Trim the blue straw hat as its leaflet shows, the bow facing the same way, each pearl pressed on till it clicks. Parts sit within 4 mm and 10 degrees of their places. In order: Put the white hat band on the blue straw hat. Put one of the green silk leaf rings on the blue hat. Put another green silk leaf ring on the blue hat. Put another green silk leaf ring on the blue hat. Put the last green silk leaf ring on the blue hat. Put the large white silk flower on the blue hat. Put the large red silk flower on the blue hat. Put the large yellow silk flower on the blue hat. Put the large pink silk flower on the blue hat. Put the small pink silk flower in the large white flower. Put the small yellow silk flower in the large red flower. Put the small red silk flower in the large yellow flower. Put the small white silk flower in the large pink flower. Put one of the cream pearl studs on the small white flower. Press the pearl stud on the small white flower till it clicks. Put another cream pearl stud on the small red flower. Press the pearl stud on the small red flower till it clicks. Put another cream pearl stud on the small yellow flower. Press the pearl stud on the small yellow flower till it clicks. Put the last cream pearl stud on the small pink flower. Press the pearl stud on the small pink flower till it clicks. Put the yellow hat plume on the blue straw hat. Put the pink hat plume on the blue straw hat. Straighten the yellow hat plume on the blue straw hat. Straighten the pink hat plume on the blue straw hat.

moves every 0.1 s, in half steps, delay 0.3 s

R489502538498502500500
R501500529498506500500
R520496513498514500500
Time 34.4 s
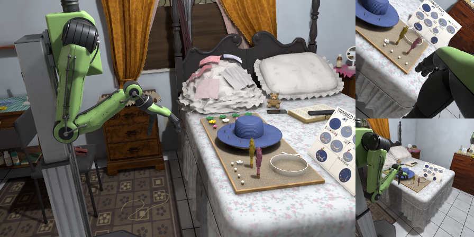C522 R474632549500600500596500527096t515488623i521606624m504606625r487607622e386611525

R542492496498524500500
R561490484498534500500
R571490478496538499500
R571490476496538499500
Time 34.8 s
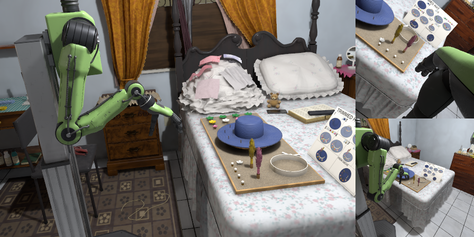C522 R478631546500600500598500521096t515488623i521606624m504606625r487607622e389612522

R571488476494538499500
R574488474494538499500
R574490472492538500500
R573490470494538501500
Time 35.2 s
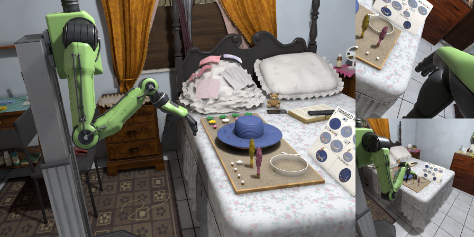C522 R494628534499600499600501496096t515488623i521606624m504606625r487607622e408612509

R571490467494538501500
R566490464494538501500
R560490463493538503500
R557490460493538503500
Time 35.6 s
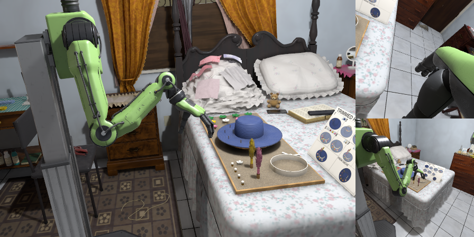C522 R510624521498600497595501470096t515488623i521606624m504606625r487607622e427608502

R553490459493538503500
R551490457493536503500
R545490455493536503500
R542490452493538503500
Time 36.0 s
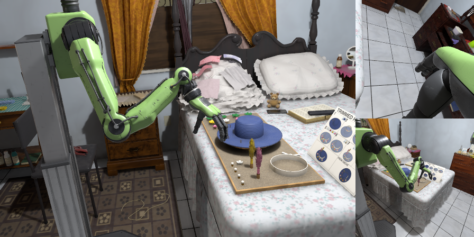C522 R521620507494600494584502445096t515488623i521606624m504606625r487607622e440602498

R539490449495538503500
R535490449495538503500
R531488448495538503500
R528486443495538503500
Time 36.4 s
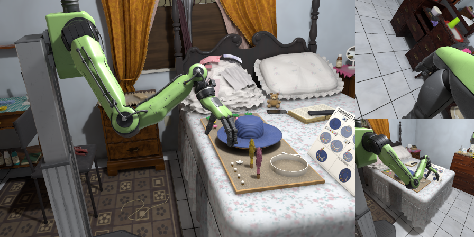C522 R528616491490599494567502425096t515488623i521606624m504606625r487607622e449595494

R524488440495536503500
R521486435497536503500
R518484424497538503500
R515482411497536503500
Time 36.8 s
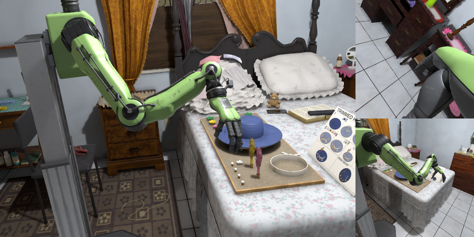C522 R532613476486599495544502410096t515488623i521606624m504606625r487607622e456588490

R513480402498532501500
R512478398498524501500
R508480405500514500500
R504484423
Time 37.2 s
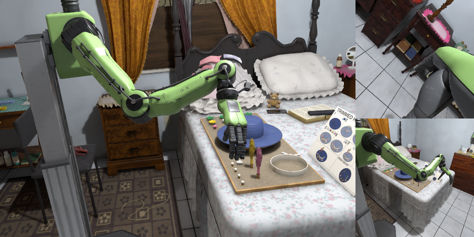C522 R533609458483598498520502402096t515488623i521606624m504606625r487607622e462580487

R499488451
R496494481
hold
hold
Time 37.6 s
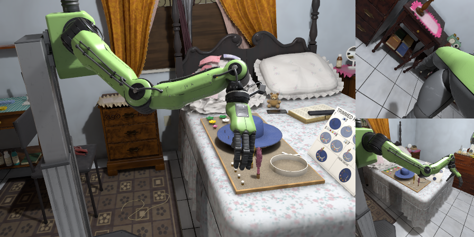C522 R535606439482598501511503401096t515488623i521606624m504606625r487607622e467570483

hold
hold
hold
R492498506
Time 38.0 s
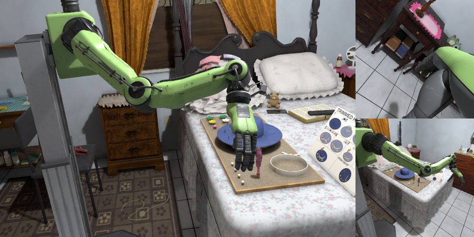C522 R535606438482598500511502401096t515488623i521606624m504606625r487607622e467569482

R492498508
hold
hold
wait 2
Rr500497501
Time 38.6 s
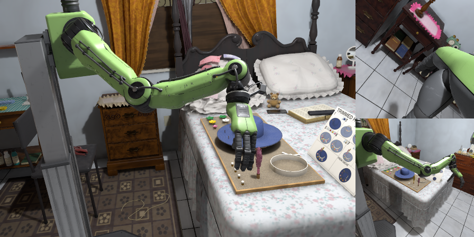C522 R535605438482598500511502401096t515488623i521606624m504606625r487607622e467569482

Ri501500500m501500500r500476499
Ri502500500m502500500r501442481
Rr502439455
Ri502500500r503461449
hold
Rr501499485
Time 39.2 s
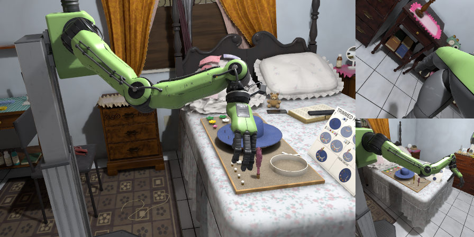C522 R535605438482598500511502401096t515488623i522605624m505606625r487564614e467569482

Rr500500494
B502500502
B509500510
B522500524
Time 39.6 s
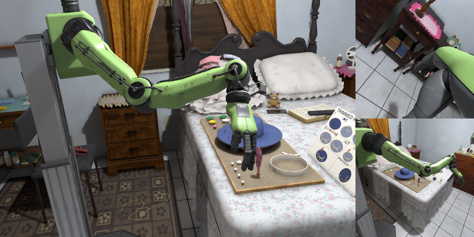C522 R535605438482598500511502401096t515488623i524605624m506606625r490540568e467569482

R500502510 B536501539
B548502553
R507504514 B557503564
B563504569
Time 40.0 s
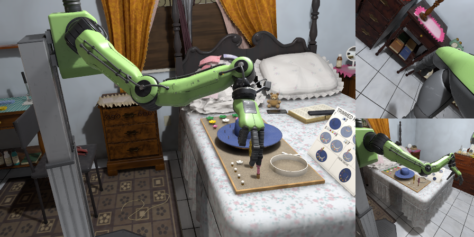C522 R544605445483599500515502401096t515488623i524605624m506606625r490540566e473569485

R492498508 B566504571
B565504569
B560504564
B552503556
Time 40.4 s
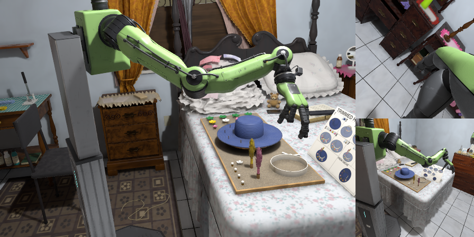C522 R588606486483598496533502406096t515488623i524605624m506606625r490540566e506569510

R490496500 B541502543
R487494495 B528501529
R486494491 B514501515
B505501511
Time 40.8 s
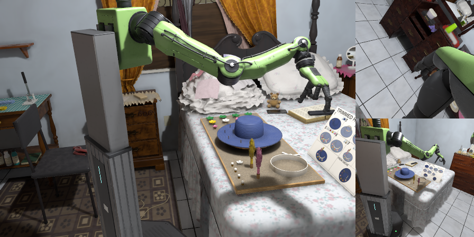C522 R621606533483598493549502413096t515488623i524605624m506606625r490540566e538570542

R490498491 B506501527
B510501547
R523514516 B514501558
R540522522 B514501560
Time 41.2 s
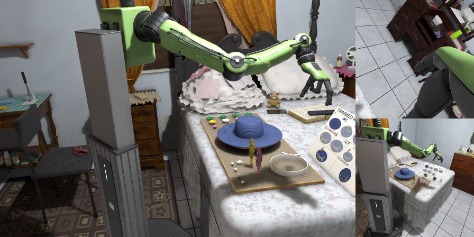C522 R625604544485599493553502415096t515488623i524605624m506606625r490540566e547569553

B513501554
B509501541
B505501521
R507492512
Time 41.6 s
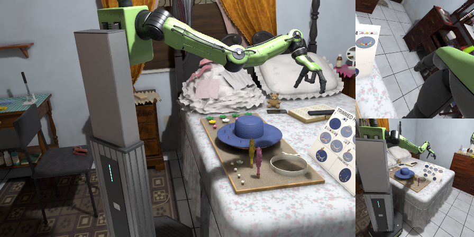C522 R634605580486598490566502425096t515488623i524605624m506606625r490540566e556569575

R515498516
R523504516500502500500
hold
hold
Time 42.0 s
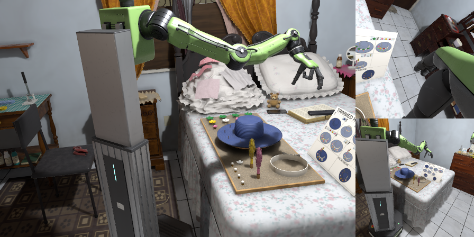C522 R635605591487599489570502429096t515488623i524605624m506606625r490540566e559569586

R518500519
hold
hold
hold
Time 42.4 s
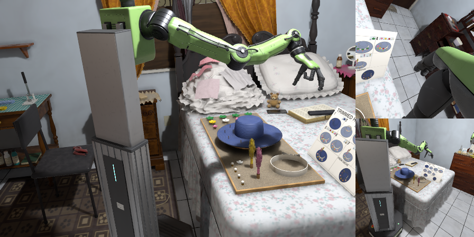C522 R636606591486599490570502428096t515488623i524605624m506606625r490540566e559568586

hold
hold
R518506519
R518512519e504506501
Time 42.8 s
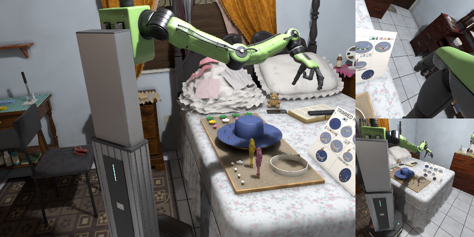C522 R636605591486599490570502428096t515488623i524605624m506606625r490540566e559568586

R518522519e504514501
R521530517e504522499
R521536517e504526499
R521544517e504534499
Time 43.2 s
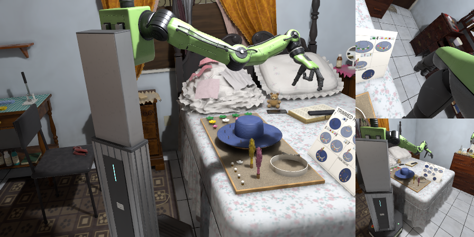C522 R636607591486599490570502428096t515488623i524605624m506606625r490540566e559569586

R519548517e502538500
R519554517e502540500
R519552517e502540500
R519550517e502540500
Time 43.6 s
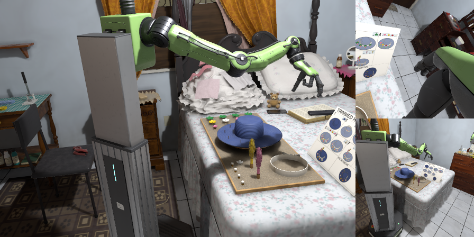C522 R636614591486599490570502428096t515488623i524605624m506606625r490540566e559576586

R519548517e502540500
R519548517e504540501
R519550517e504540501
R519550517e502540500
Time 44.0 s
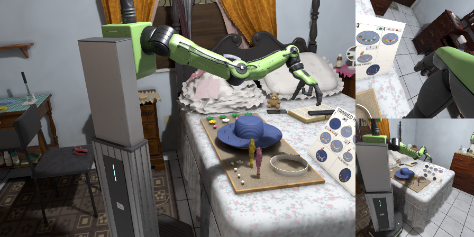C522 R636624591486599490570502428096t515488623i524605624m506606625r490540566e559586586

R519546517e504538501
R519546517e504538501
R517544516e504538499
R517548516e502540500
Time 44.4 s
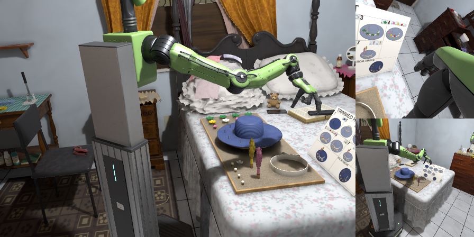C522 R636634591486599490570502428096t515488623i524605624m506606625r490540566e559595586

R517546516e504538501
R519546515e504536501
R519548515e504536501
R517546514e502538500
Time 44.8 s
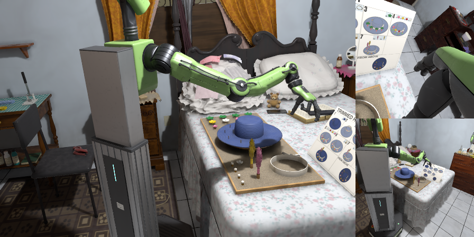C522 R636643591486599490570502428096t515488623i524605624m506606625r490540566e559604586

R517546516e502538500
R517544516e504538501
R517546516e504538501
R517546516e504538501
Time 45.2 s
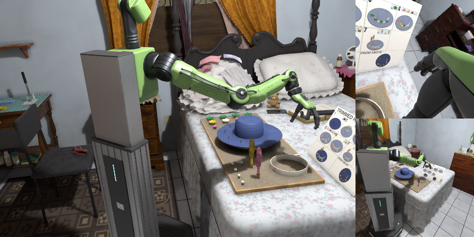C522 R636652591486599490570502428096t515488623i524605624m506606625r490540566e559613586

R517544514e504536501
R517546514e504536501
R517544514e504536501
R515546514e502538500
